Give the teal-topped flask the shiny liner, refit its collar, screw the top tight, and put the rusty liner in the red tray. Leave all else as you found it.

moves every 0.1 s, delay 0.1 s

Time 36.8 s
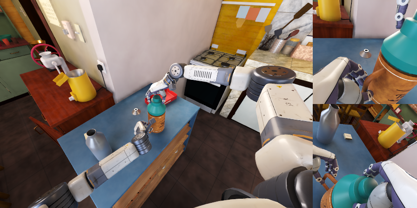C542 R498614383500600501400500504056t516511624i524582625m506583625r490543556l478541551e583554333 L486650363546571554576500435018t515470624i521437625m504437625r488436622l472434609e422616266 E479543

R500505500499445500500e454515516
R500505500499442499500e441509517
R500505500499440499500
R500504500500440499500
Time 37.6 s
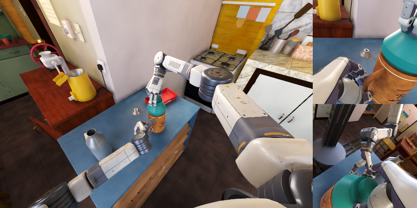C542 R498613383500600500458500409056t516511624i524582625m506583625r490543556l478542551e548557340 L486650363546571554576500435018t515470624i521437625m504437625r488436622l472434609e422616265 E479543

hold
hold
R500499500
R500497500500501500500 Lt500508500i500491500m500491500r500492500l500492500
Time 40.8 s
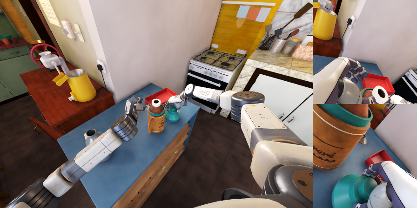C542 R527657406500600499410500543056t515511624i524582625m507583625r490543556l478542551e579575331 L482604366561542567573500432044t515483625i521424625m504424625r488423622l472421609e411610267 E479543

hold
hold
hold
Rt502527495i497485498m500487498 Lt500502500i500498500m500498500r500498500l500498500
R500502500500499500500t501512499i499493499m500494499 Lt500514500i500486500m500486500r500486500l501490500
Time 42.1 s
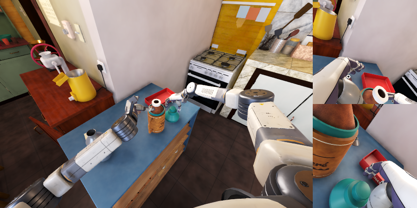C542 R527650406494600497417497555078t515500624i524593625m507593625r490541560l478540555e584572330 L482604366561542567573500432096t515512623i521395625m504393626r487393622l472396603e411610267 E479543

R500469499497518507500t500501500l501500504
R499470498497518507500
R496471495496518507500r500500502
R494474492496518507500r500501501l500500501
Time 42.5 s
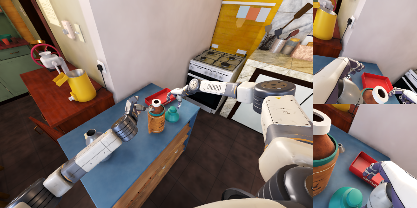C542 R526637405484599496434492575077t515501624i524592625m507593625r490539564l479539559e592562328 L482604366561542567573500432096t515512623i521395625m504393626r487393622l473399604e411610267 E479543

R490476488496518507500r500501501
R488478485497518507500
R486479483496517507500r500500501e507477495
R485480482496517507500e510491493
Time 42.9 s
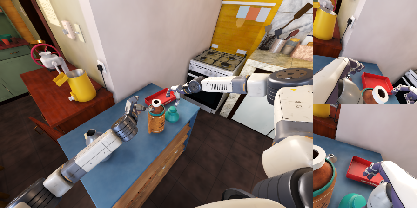C542 R521626399472596497457490590076t515501624i524592625m507593625r490540566l479539560e597548325 L482604366561542567573500432096t515512623i521395625m504393626r487393622l473399604e411610267 E479543

R486481482496518507500e511500492
R486480483497518507500e511502492
R486480484497518507500
R484478484497518507500
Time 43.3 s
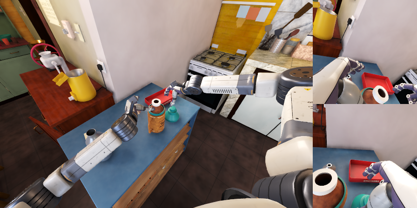C542 R515618392463593501481492598076t515501624i524592625m507593625r490540566l479539560e601549322 L482603366561542567573501432096t515512623i521395625m504393626r487393622l473399604e411610267 E479543

R485480482496518507500
R485480482496518507500
R485480482496518507500
R485481482497518507500
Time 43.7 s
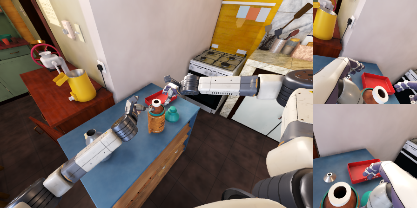C542 R509610385455589507507496600076t515501624i524592625m507593625r490540566l479539560e602549322 L482604366561542567573500432096t515512623i521395625m504393626r487393622l473399604e411610267 E479543

R487484485497514506500
R491489490498510504500
R496494495
hold
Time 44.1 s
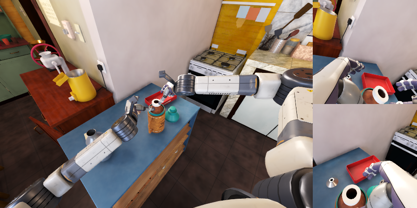C542 R505605381451587512522499598076t515501624i524592625m507593625r490540566l479539560e600549323 L482604366561542567573500432096t515512623i521395625m504393626r487393622l473398604e411610267 E479543

hold
hold
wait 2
R496507501t500505500i500494500m500495500e494499504
R491515502
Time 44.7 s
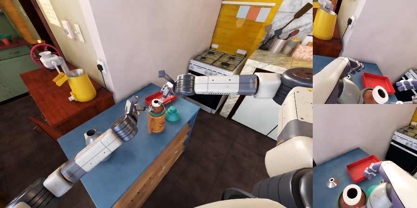C542 R505605381451587511522500597076t515501624i524592625m507592625r490540566l479539560e600549323 L482604366561542567573500432096t515512623i521395625m504393626r487393622l473398604e411610267 E479543

R487522503t500505500m500495500
R487524503t500504500i500498500m500498500
R488521503t500511500i500494500m500495500r500501498l500500498
R491516502t500501500i500501500m500499500r500501500l501500500
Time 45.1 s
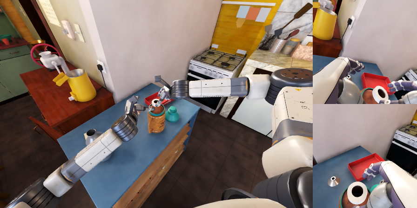C542 R501612382451587511522500598065t515507624i524586625m507587625r490540566l479539560e596551326 L482604366561542567574500432096t515512623i521395625m504393626r487393622l473398604e411610267 E479543

R495509501i500502500l501500500
R498503500m500502500r500500501l500500501
hold
R500500500
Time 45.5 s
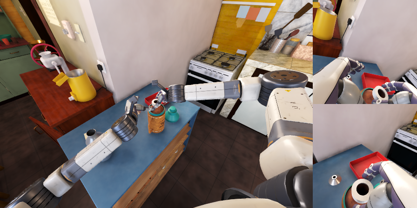C542 R498617382451587511522500598064t515508624i524586625m507586625r490541566l479539560e593554328 L482604366561542567573500432096t515512623i521395625m504393626r487393622l473398603e411610267 E479543

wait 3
Rt500505500i500495500m500495500
hold
Rt500505500i500495500m500495500
Rt500504500i500495500m500495500
Rt500504500i500495500m500495500
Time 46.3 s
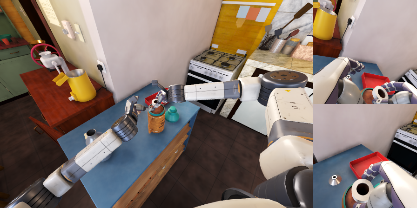C542 R498617382451587511522500598053t515513624i524581625m506581625r490541566l479539560e593554328 L482604366561542567573500432096t515512623i521395625m504393626r487393622l472398603e411610267 E479543

Rt500504500i500495500m500495500
Rt500499500i500495500m499500500
Rt500510499m500496499r500500499l500500499
Rt501523495i499491498m500490497r500500497l500500497
Rt502533492i498486497m500485496l501500497
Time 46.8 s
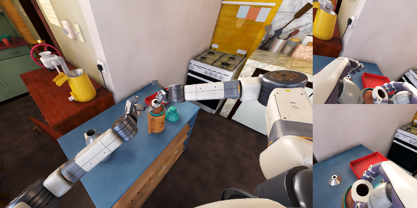C542 R498617383451587511522500598047t515514625i524576626m506577625r490541566l479539560e593554328 L482604366561542567573500432096t515512623i521395625m504393626r487393622l472397603e411610267 E479543

R500496500t503530492r500500497
R500490500t503531492i498483497m499483496r500500497l501501498
R500480500l501500498e502489499 Le501500500
R500472500r500500497l500500498e503485498
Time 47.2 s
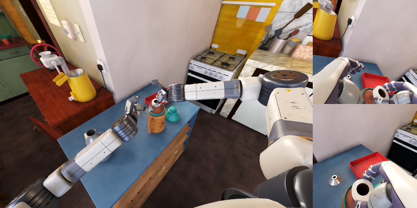C542 R498614382451587511522500598044t515517624i523576625m506576625r490541562l479540556e593552327 L482604366561542567573500432096t515512623i521395625m504393626r487393622l472397603e411610267 E479543

R500464500t503532491m500484495l500500498e504484497
R500460500r500500497l500500498e503485497
R500462500e503486497
R500467500r499501498l500501498e503486497
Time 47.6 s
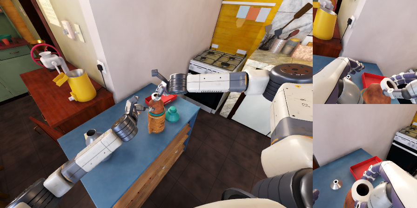C542 R498603383451587511522500598044t515517624i523576625m505576625r491540559l479540554e594547327 L482604366561542567573500432096t515512623i521395625m504393626r487393622l472397603e411610267 E479543

R500476500
R500485499
R500492499r500501499l500501499
hold
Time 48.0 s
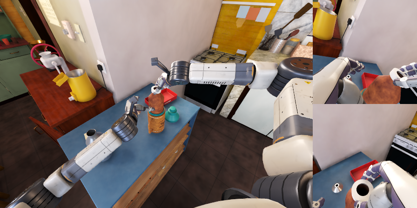C542 R498592382451587511522500598044t515517624i523576625m505576625r490541557l479541552e595543326 L482604366561542567573500432096t515512623i521395625m504393626r487393622l472397603e411610267 E479543

hold
Rr500501499
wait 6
L504502504
L508505508
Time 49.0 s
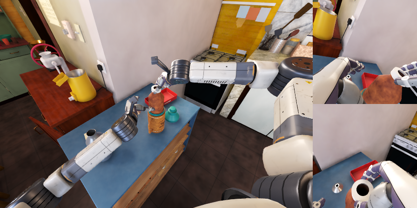C542 R498592382451587511522500598044t515517624i523576625m505576625r490543556l478542551e595543326 L482604366561542567573500432096t515512623i521395625m504393626r487393622l472397603e411610266 E479543

L514509514e514499510
L517512518e518498512
L519512520e521498512
L518512518e521499510
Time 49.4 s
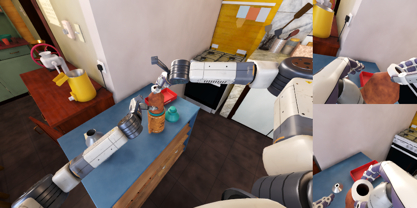C542 R498592382451587511522500598044t515517624i523576625m505576625r490543556l478542551e595543326 L487607371561542567573500432096t515512623i521395625m504393626r487393622l472397603e416610270 E479543

L516511517e520499509
L515511516e520498509
R500499500 L514509514e517497508
L511507511
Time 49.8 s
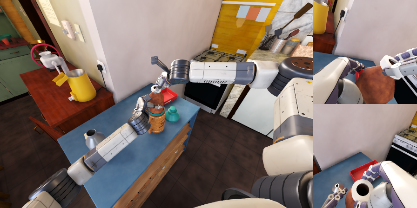C542 R498592382451587511522500598044t515517624i523576625m505576625r490543556l478542551e595543326 L494612379561542567573500432096t515512623i521395625m504393626r487393622l472397603e424609274 E479543

L506503506
hold
hold
hold
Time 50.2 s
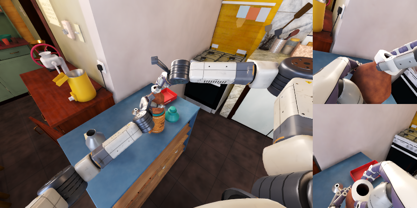C542 R498592382451587511522500598044t515517624i523576625m505576625r490543556l478542551e595543326 L496614382561542567573500432096t515512623i521395625m504393626r487393622l472397603e428609275 E479543

hold
Li500499499
Rt504538488i499480495m500481494 Lt500489501i500501500m500505499r500505500l500504502
Rt504539487
Rt504540487m500480493 Lt500491501i500499500m500504500r500504500l500505502
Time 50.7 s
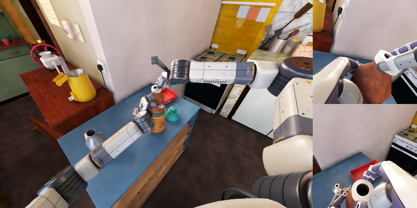C542 R498592382451587511522500598044t515517624i523576625m505576625r490543556l478542551e595543326 L496614382561542567574500432096t515510623i521396625m504395626r487395622l472398604e428609275 E479543

R500499500i498480495 Lt500498500m500506500r500504500l500505502
Lt500499501r500504500l499505502
Lm500505500r500504500l499506502
Lm500505500r500505500l499505501
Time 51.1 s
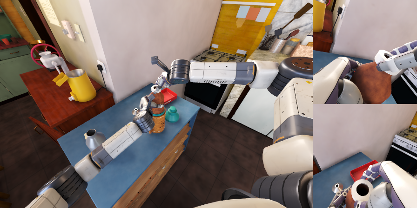C542 R498592383451587511522500598044t515517624i524576625m506576625r490543556l478542551e595543326 L496614382561542567573500432089t515503624i521396625m504402625r488401622l473409609e428609275 E479543

Lm500505500r500505500l500502500
Lt500492501i500504501m500501500r500502500l499489496
Lt501475501i500512503m500505500l499487496
R500497500 Lt501460498i500518504m500509500
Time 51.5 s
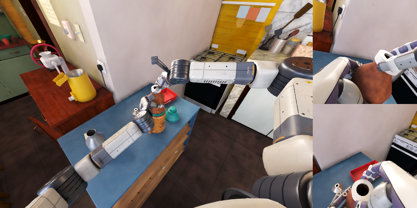C542 R498592383451587511522500598044t514517624i524575625m506576625r490543556l478542551e595543326 L496614382561542567573500432087t515503625i521398625m504405625r488406622l473412609e428609275 E479543

R500493500 Lt502456496i500520503m500511499
R500489500 Li499520503m500512499r500501500l500499500
R500486499t506540486i497480495 Li499519503r500506500l500502501
R500484499 Lm500514500r500507501
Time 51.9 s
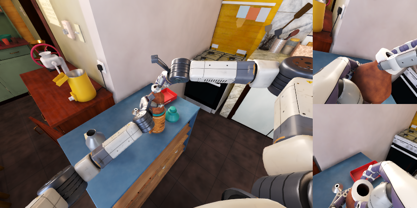C542 R498590383451587511522500598044t514517624i525575625m506576625r490543556l478542551e595542326 L497613381561542567573500432082t516499625i521401626m504405625r488404622l472405607e428609275 E479543

R500484499
R501487499499501500500
R501487500 Lt501459495r501506500l500498499
R500487500
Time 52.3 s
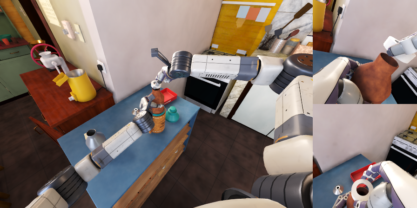C542 R498583382451587512523500597044t516517624i524576625m506576625r490543556l478542551e595540325 L496614381561543567573500432082t515499625i520400626m504405625r487405622l472407608e428609275 E479543

R499488500
R500492500
R500496500
hold
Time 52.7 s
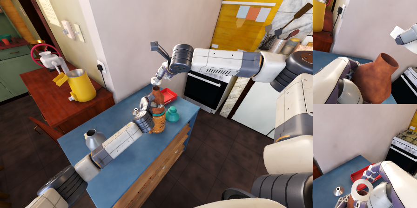C542 R498579383451587511523500597044t517517624i524576625m506576625r490543556l478542551e595539325 L496614382561542567573500432082t515499625i520400626m504405625r487405622l473407608e428609275 E479543

hold
R507500498500500501500t502538488i498480495m500482494 Lt501461496i500517503m501513499
R516501496501500502500t502534490i498482496m500483495e516502489 L500498500t501465498i500515503m501512500
R530503492501500504500t502532490i498483496m500485495e529507479 L500491500t500467498i500514502
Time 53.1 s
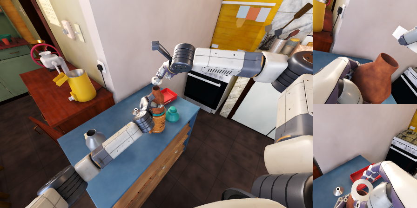C542 R500579382451586511523500597044t516517624i524576625m506576625r490543556l478542551e596539325 L497614381561542567573500432082t515500625i520400626m504405625r487405622l473407608e428609275 E479543

R542504490501500505500t502531492i498484497m500485496e539512469 L500482500t500469499i500514503m500511500r500505500e493488509
R550505488501500506500t501530492i498485497m500486496e545517460 L500468499t500470499i500512503m500510500e489479515
R551505487502499507500t501529493e544518454 L500458499t501471499i500511502e490476516
R550505487502500507500t501528493 L499452499m501509500e495477516
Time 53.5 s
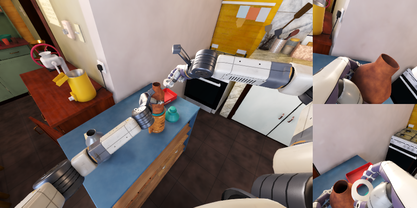C542 R516581378445582513523500597044t516517624i524576625m506576625r490543556l478542551e610544313 L496605382561542567574500432084t513501625i521399626m504405626r487406621l473407608e425605278 E479543

R547504488501500506500m501487496 L496453500500499500500t503471500i500511503m501508500r501503501e496480513
R536503491501500505500t502528493i499486497 L485459500500498500500m500507500r501501500e491483509
R524502494t502527493 L470467502500495499500i500510502r500502500e484487503
R510501497500500501500 L455483503500493500500r500504500e477494496
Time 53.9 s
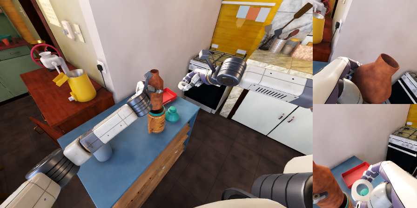C542 R534582374438577515523500597044t515517624i524576625m507576625r490543556l478542551e624551293 L490586382559542569576500435083t514500625i521400626m504405626r487405621l473406608e420595284 E479543

R502500499 L447496503500492500500e473500490
L443506503500491500500e472504486
L445509502500490499500e475505485
L450518502500489500500e480509483
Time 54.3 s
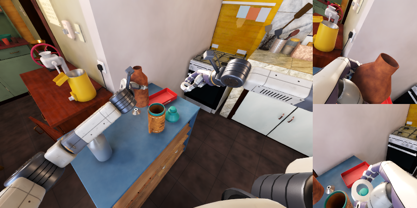C542 R535582374438577514523500597044t515517624i524576625m507576625r490543556l478542551e626551292 L471586383552542575582500443083t515500625i521400626m504405626r487405621l473406607e413595280 E479543

L456528501500489500500e487514483
L467541501500489500500e497519483
L479550501500489500500e506522485
L491556500500490500500e514523488
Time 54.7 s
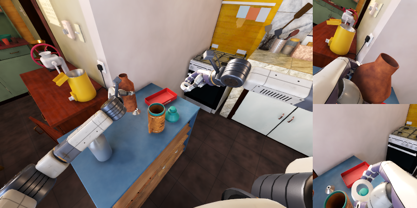C542 R535582374438577515523500597044t515516624i524576625m507576625r490543556l478542551e626551292 L454602384538542582591500458083t515500625i521400626m504405626r487405621l473406607e408603272 E479543

L498557499500490500500e520524490
L502556499500491500500e526525490
L502555499500491500500e527521491
L502551499500492500500e525516494
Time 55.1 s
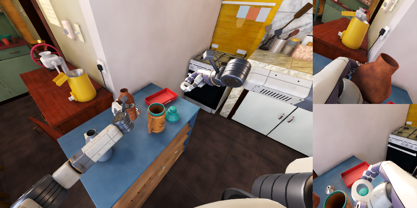C542 R535582374438577514523500597044t515516624i524576625m507576625r490543556l478542551e625551292 L453625384527542586595500470083t515500625i521400626m504405626r487405621l473406607e417612268 E479543

L502545499500493500500e522511497
Rt503527494 L501532499500495500500e515507499
L500521499
L500512500500499500500
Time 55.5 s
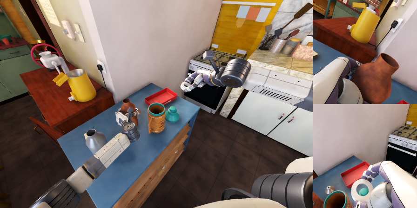C542 R535582374438577514523500597044t516516624i524576625m507576625r490543556l478542551e625551292 L453638384521542588597500477083t515500625i521400626m504405626r487405621l473406607e423615267 E479543

L499510500t502473500i500508502m501509500r501505501
L500505500
L500502499
hold
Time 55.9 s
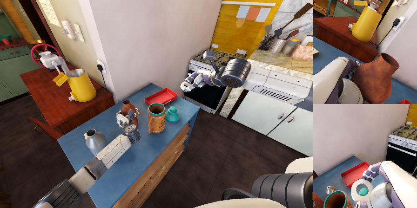C542 R535582374438577515523500597044t516516624i524575625m507576625r490543556l478542551e625551292 L453641384521542588597500477084t516500625i521399626m505405626r488405622l473406607e425616267 E479543

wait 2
Lt500487501i499505502m500505500r500502500l500499500
L500502500500499500500t499500500i500501500m500501500r499500500l500499500
Lt500502500i500498499m500498500r500498500l500498499
Lt500502500m500495500r500495500l500497499
